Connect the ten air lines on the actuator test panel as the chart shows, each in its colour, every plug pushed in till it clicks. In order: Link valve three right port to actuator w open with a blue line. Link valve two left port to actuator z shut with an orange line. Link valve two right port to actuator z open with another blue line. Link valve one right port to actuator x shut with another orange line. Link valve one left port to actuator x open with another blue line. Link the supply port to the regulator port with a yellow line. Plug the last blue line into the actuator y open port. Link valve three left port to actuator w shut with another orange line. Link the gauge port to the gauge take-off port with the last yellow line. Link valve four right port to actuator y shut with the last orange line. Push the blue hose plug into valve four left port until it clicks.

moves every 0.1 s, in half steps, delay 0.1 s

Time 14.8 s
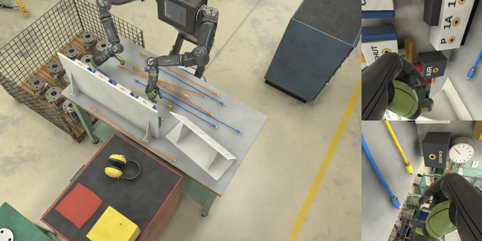C561 R369919593441567546439500421017t515524625i516569625m506543574r490540567l478539559e391841651 L481897504555567451567499574017t515476624i515431625m506456575r490460567l478461559e542833539

R498508496 L506596466e488554507
R498508496 L506582468e483544509
R500506498 L504564472
R500502498 L503540482
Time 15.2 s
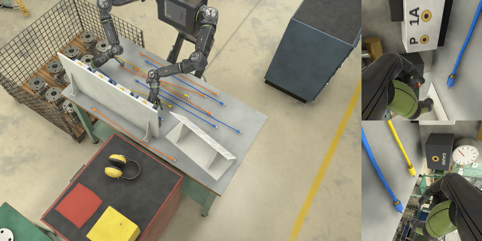C561 R368921592441567546439500421017t515524625i516569625m506543574r490540567l478539559e392843650 L482917496555567450567499574017t515476624i515431625m506456575r490460567l478461559e539845541

L502520492
R502498500 L502506498
hold
hold
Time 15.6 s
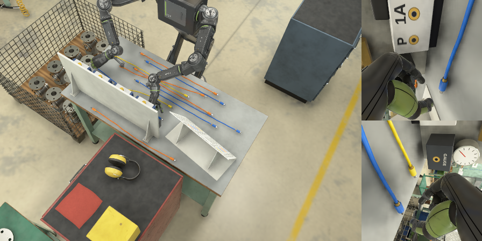C561 R368921592441567545439500421017t515524625i516569625m506543574r490540567l478539559e392843649 L482922494555567450567500574017t515476624i515431625m506456575r490460567l478461559e538848542

hold
hold
L502496500
L502494500
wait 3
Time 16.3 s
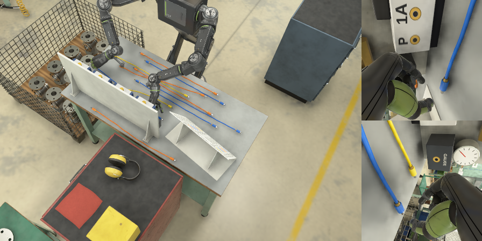C561 R368921592441567545439500421017t515524625i516569625m506543574r490540567l478539559e392843649 L482921494555567450567500574017t515476624i515431625m506456575r490460567l478461559e538848542

R502508502500498500500 L502508500
R502520502 L500520498498502500500
R502530502 L500532498
R502532500 L500536498500502500500
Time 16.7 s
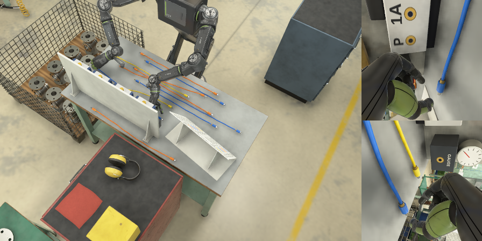C561 R368925592441567545440500420017t515524625i516569625m506543574r490540567l478539559e393845649 L482924494555567449568500573017t515476624i515431625m506456575r490460567l478461559e538850542

R502528500e509514484 L502532498
R502522500 L502524500
R502516502 L502516502
R502512502 L502512502
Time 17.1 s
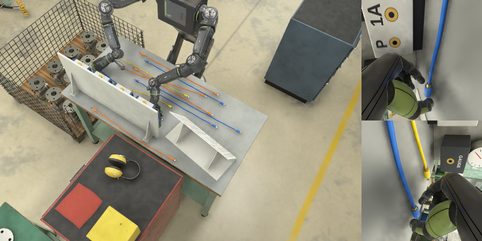C561 R368931592441567545439500420017t515524625i516569625m506543574r490540567l478539559e394848647 L482931493554567449568500573017t515476624i515431625m506456575r490460567l478461559e536854544

R502504500 L502504502
Rt501501500 L502502500
hold
Rt501506500i500496500 L502502500t501495500i500504500
hold
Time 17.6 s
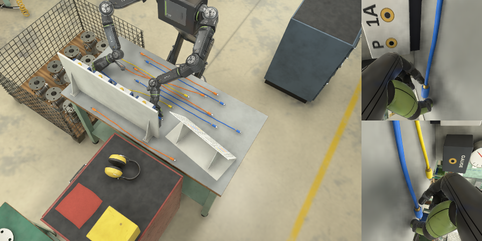C561 R368932592441567545439500420017t514524625i515569625m506543574r490540567l478539559e395849646 L482932493554567449568500573017t514476624i515431625m506456575r490460567l478461559e535855544

Rt501507500i500495500 Li500504500
Rt502506500i501494500 Lt501495500i500505500
Rt502506500i501494500 Li501505500
Rt501506500i501492500 Lt501496500i501506500
